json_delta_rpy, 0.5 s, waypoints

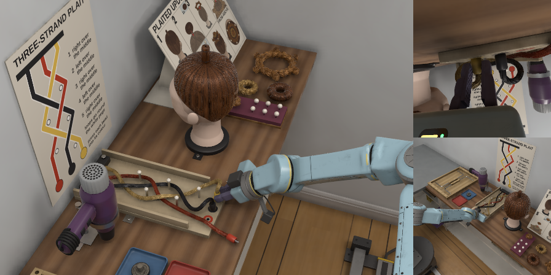R 490 -453 33, 77 6 -64, -8 100 0, 15. Camera 213 360 1056, 26 -67 -69, -94 -35 -1

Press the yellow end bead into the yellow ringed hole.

{"arm": {"position": {"x": 1.1, "y": 1.1, "z": 0.9}, "rotation": {"roll": 0.1, "pitch": 0.5, "yaw": 0.0}, "grip": 0.41}}
